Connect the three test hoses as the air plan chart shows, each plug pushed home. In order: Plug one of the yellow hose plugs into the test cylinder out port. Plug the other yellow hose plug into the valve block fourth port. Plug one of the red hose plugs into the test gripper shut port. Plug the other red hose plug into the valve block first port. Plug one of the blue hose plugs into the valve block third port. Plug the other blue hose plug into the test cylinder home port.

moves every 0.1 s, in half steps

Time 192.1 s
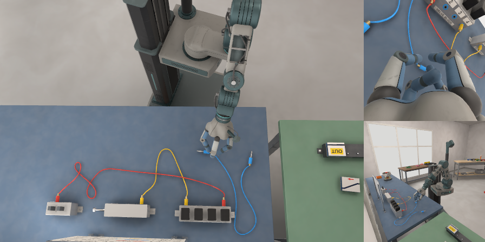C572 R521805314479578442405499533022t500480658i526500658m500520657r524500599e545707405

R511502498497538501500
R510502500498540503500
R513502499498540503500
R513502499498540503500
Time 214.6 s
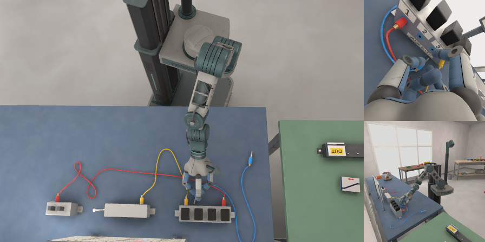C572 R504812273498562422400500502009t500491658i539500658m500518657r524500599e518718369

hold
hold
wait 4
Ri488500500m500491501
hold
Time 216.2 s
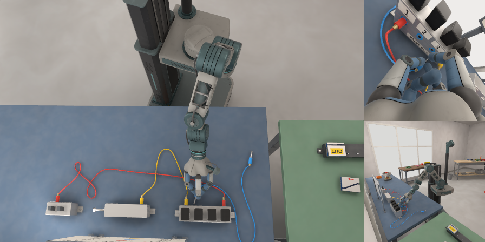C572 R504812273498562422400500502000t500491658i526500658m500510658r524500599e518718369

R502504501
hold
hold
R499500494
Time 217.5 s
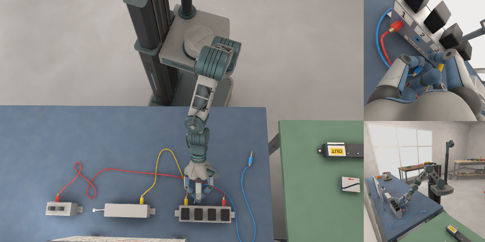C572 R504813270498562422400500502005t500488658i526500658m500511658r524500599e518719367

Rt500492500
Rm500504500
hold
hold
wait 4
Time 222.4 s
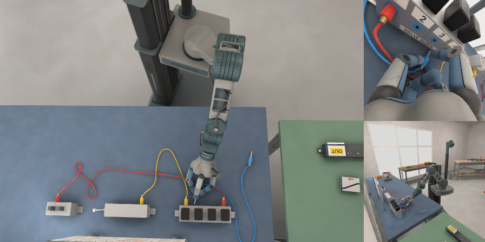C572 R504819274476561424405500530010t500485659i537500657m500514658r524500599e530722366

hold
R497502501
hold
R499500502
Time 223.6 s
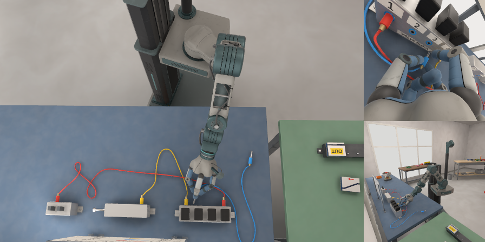C572 R503813274476562425405500531010t500485659i537500657m500514658r524500599e530719369

R499472502
hold
hold
hold
hold
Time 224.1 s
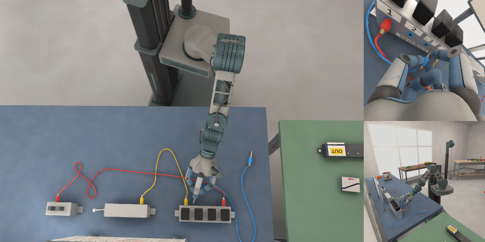C572 R503811275476562425405500531010t500485659i537500657m500514658r524500599e531718371

R502496511498494499500
R502494526500486500500
R501490542500478500500
R503490546501472498500
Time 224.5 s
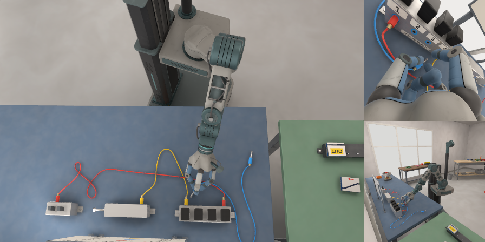C572 R504809279483562423402500522008t500486659i537500657m500513657r524500599e528715375

R501496530501472498500
R500504510500474500500
R502512487500482500500
R500514476
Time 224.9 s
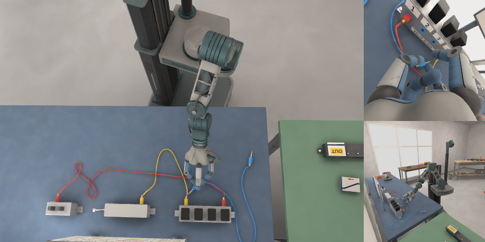C572 R504809283495562421400499506008t500486659i537500657m500513657r524500599e520714376

R501510481
hold
hold
hold
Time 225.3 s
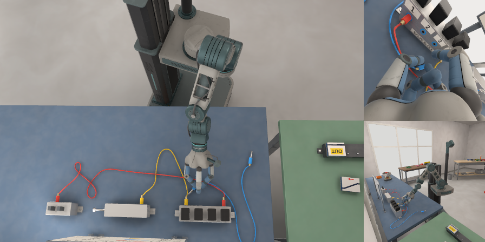C572 R505811280497562422400500504008t500486659i537500657m500513657r524500599e520715374

hold
Rt500498500i499500501m500501500
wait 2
Rt500498500i499500501m500501500
Rm500501500
Rt500498500i498500500m500501500
Rt500498500i498500500m500501500
Ri497500500m500501500
Rt500498500m500501500
Ri497500500m500501500
Rt500498500i497500500m500501500
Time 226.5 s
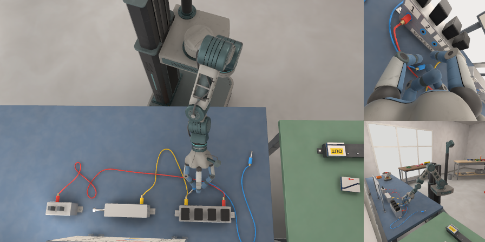C572 R504811280497562422400500504017t500480659i531500659m500515657r524500599e520715374

Ri497500499m500501500
Rt500500499i495500499m500505500
R500498517503498499500
R501498534506498499500
R501498552510498500500
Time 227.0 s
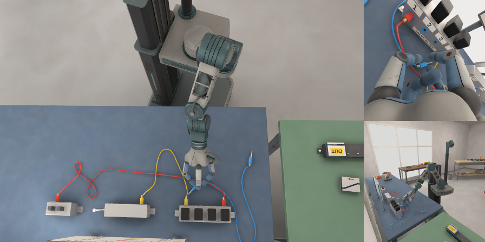C572 R504811282497563422400500503021t500480658i527500658m500519657r524500599e520713376

R502500557513498499500
R501500552511498498500
R500500539508500498500
R500500522504500501500
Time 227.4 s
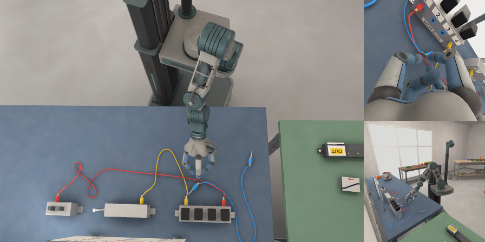C572 R505811294499569428400501502021t500480658i526500658m500520657r524500599e521710383

hold
hold
hold
hold
R502480518500502500500
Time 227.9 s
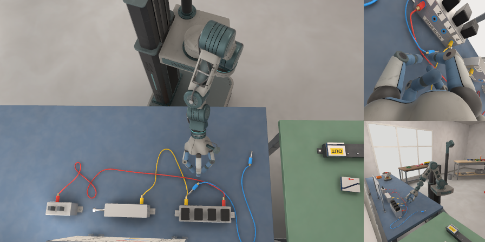C572 R505811295498569428400500502021t500480658i526500658m500520657r524500599e521710383

R504464534500506500500
R510464528500518500500
R513480509503530499500
R515494488502536501500
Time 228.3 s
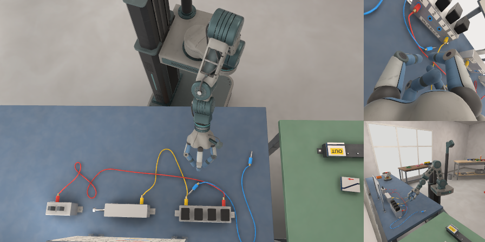C572 R506805300490570429401501514021t500480658i526500658m500520657r524500599e530707392

R515500478500538500500
R515504474500540500500
R515506474499540502500
R517506475501540503500
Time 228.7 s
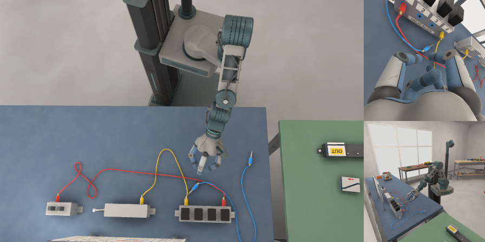C572 R509805295471570435409501541021t500480658i526500658m500520657r524500599e538709388

R516506472501540503500
R516506472499540502500
R515508474499538502500
R506520477499528502500
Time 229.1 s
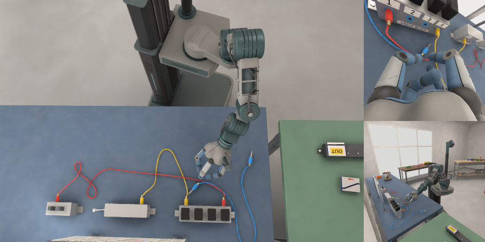C572 R511807290454570446424500565021t500480658i526500658m500520657r524500599e547716379

R496530481500516500500
R493522488
R498508496
R500500500499500502500
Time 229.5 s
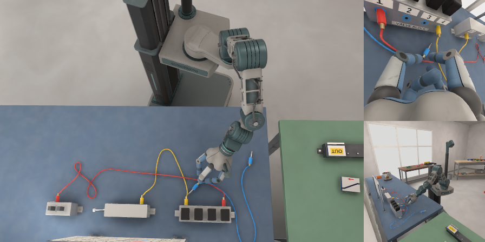C572 R510811288450570449429500571021t500480658i526500658m500520657r524500599e548720374

R500500500
hold
hold
R486508485495498504500
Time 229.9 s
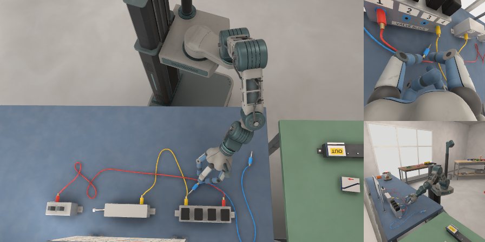C572 R511811288449570449429500571021t500480658i526500658m500520657r524500599e548720374

R470518473493496507500
R464524468492496509500
R469524471492496509500
R481522482493498507500
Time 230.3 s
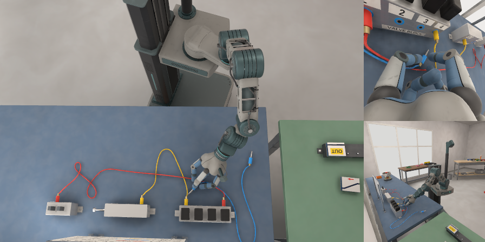C572 R505815282447564445428500569021t500480658i526500658m500520657r524500599e546725367

R492520490
R498520496
R498520499
hold
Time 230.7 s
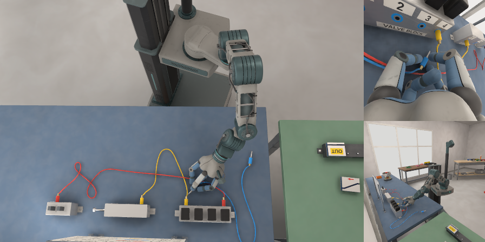C572 R503819280446562443427500569021t500480657i526500658m500520657r524500599e546728364

hold
Rt500499501m500499501
Rt500498501
hold
Rt500497501
Rt500498500
Rm500501500
Rt500507501i505500499m500495500
Rt500507501m500492498
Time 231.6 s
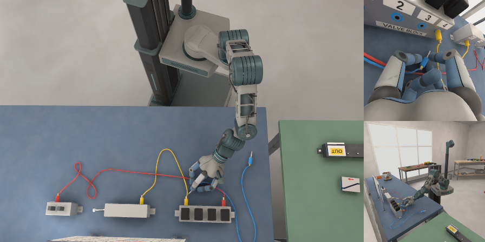C572 R503819280446561443427500569020t500480658i527500657m500519658r524500599e546728364

Rt500507501i506500500
Rt500507501i507500501
Rt500509499m500496498
Rt500511496i504500500m500495498
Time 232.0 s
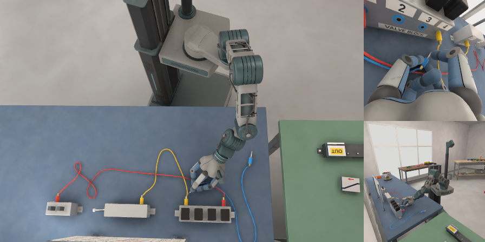C572 R503819280446561442427501568009t500487661i535500658m500514657r524500599e546728364

Rt500510494m500494498
R498508503t500504496
Rt500499498
Rt500497498
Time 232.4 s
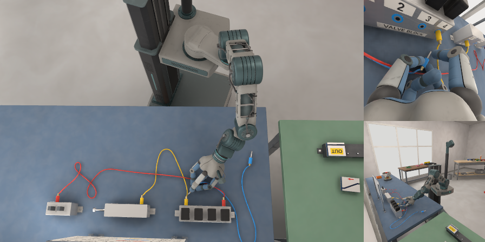C572 R503819280446561442427500569009t500488658i537500657m500515658r524500599e546728364

Rt500498498
Rt500501497
Rt500505498
Rt500502500
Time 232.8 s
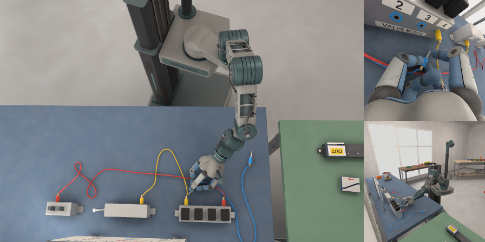C572 R502819280446561443427500569009t500485657i537500657m500513657r524500599e546728364

R503504499m500497498
R503502499t500502500
hold
R502500501
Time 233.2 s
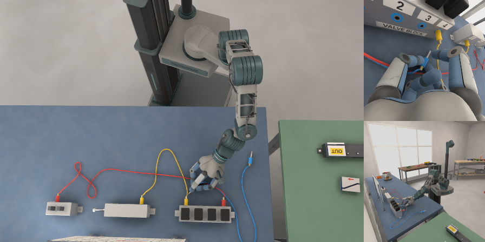C572 R503819280446561443427500569009t500486657i537500657m500514657r524500599e546728364

hold
R500498500
hold
R500496500
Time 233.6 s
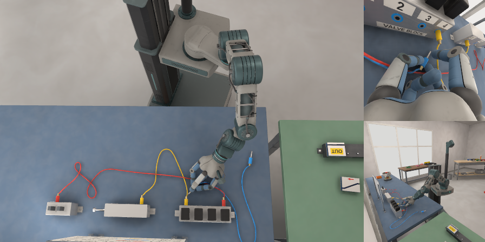C572 R503819280446562443427500569009t500486658i537500657m500514657r524500599e546728364

R500496500
R500492500
R500486500
R502478501
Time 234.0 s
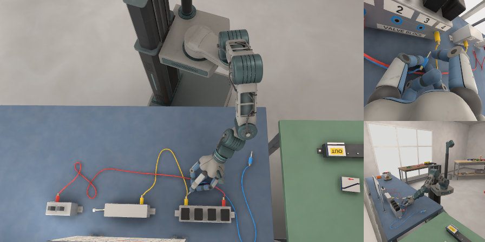C572 R503818280446562443427500569009t500486658i537500657m500514657r524500599e546727365

R502466501
R500460500
R498472499
hold
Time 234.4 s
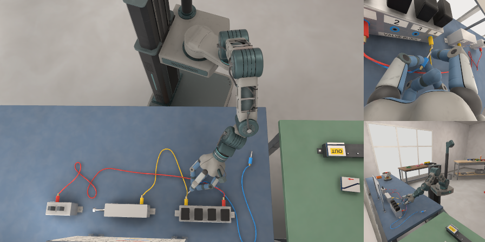C572 R503811280446562443427500569009t500486658i537500657m500514657r524500599e545723368

hold
hold
hold
R501498506500492500500
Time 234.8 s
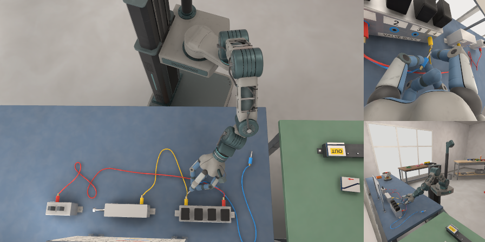C572 R503810280446562443427500568009t500486658i537500657m500514657r524500599e545723368

R502496508500482500500
R499494512500474500500
R499496512500470500500
R500496514501466498500
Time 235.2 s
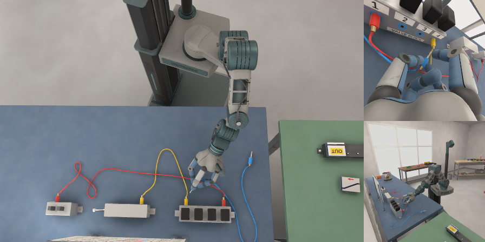C572 R503810282458562433415499553009t500485658i537500657m500514657r524500599e541719373

R500494514499464497500
R500492514498464499500
R500494514500464500500
R502494516501464498500
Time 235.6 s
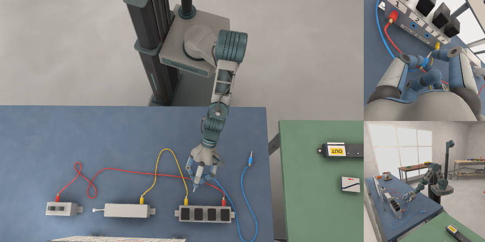C572 R504808285477562425404499529009t500485658i537500657m500514657r524500599e532713378

R499494512501466498500
R501500496500466500500
R500508478500470500500
R499516466499480497500
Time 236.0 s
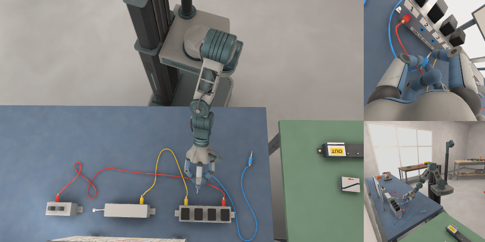C572 R505809283494562422400499508009t500485658i537500657m500514657r524500599e523712378

R499518463499490497500
R501512477
hold
hold
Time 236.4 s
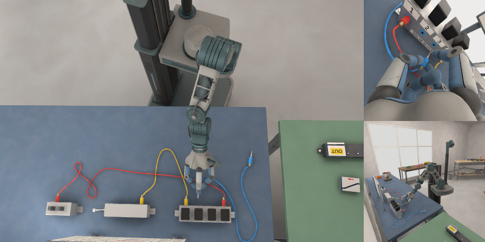C572 R505811279496562421400500505009t500485658i537500657m500514657r524500599e519715373

hold
hold
R498500482500498500500
R498500467500494500500
R499500466
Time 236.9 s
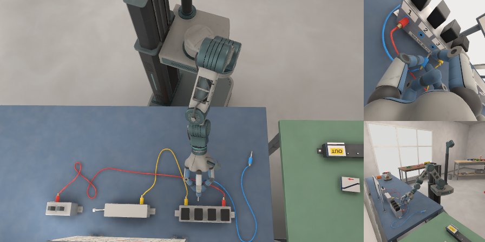C572 R505811276498562421400500503009t500485658i537500657m500514657r524500599e518716371

R499498477500498500500
R501498484
R500500486
R497500486
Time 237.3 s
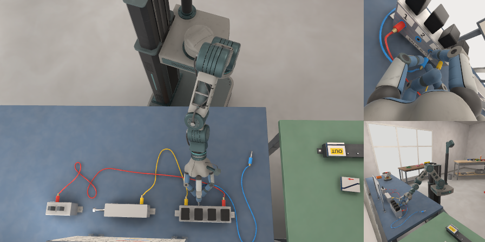C572 R505811271499562421400500502009t500485658i537500657m500514657r524500599e518717368

R498500489
R500500493
hold
R501504498
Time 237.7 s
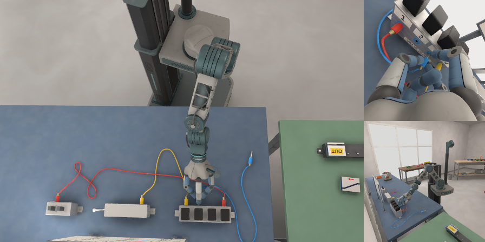C572 R504811270499562421400500502009t500485658i537500657m500514657r524500599e518718367

R499508497
R499508497
hold
hold
hold
